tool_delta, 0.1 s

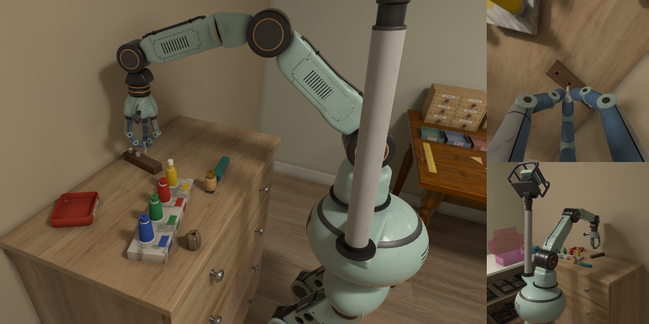R -265 470 850, 0 100 0, -93 0 37, 7, tips 0 -12 146, 10 6 146, -9 5 146. Base. Camera 563, 3 52 85, 100 -6 0

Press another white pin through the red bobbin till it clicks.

R525472473500500500498t500517491i478487485m521488485 B500500500
